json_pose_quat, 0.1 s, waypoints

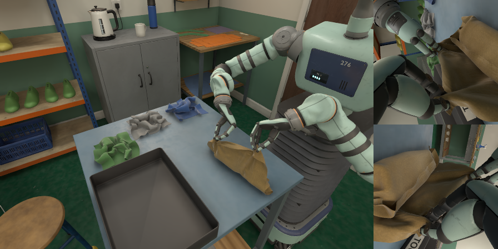R 555 -80 97, 72 16 -67, -21 98 0, 0, tips 13 30 105, 18 41 105, 2 38 105. L 521 50 141, 73 15 -67, -21 98 0, 0, tips 12 -31 105, 18 -40 105, 3 -37 105. Base. Camera 935 335 576, -41 -68 -60, -85 52 -1
{"right": {"position": [0.555, -0.080, 0.097], "rotation": [0.402, -0.097, 0.910, 0.043], "gripper": 0.000, "thumb": [0.013, 0.030, 0.105], "index": [0.018, 0.041, 0.105], "middle": [0.002, 0.038, 0.105]}, "left": {"position": [0.521, 0.050, 0.141], "rotation": [0.404, -0.097, 0.909, 0.041], "gripper": 0.000, "thumb": [0.012, -0.031, 0.105], "index": [0.018, -0.040, 0.105], "middle": [0.003, -0.037, 0.105]}, "base": [0.000, 0.000, 0.000]}

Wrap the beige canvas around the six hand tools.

{"right": {"position": [0.541, -0.081, 0.094], "rotation": [0.425, -0.096, 0.899, 0.045], "thumb": [0.015, 0.053, 0.096], "index": [0.016, 0.026, 0.099], "middle": [0.005, 0.032, 0.101]}, "left": {"position": [0.508, 0.049, 0.139], "rotation": [0.428, -0.096, 0.898, 0.042], "thumb": [0.015, -0.052, 0.096], "index": [0.016, -0.027, 0.098], "middle": [0.004, -0.031, 0.102]}, "base": [0.000, 0.000, 0.001]}
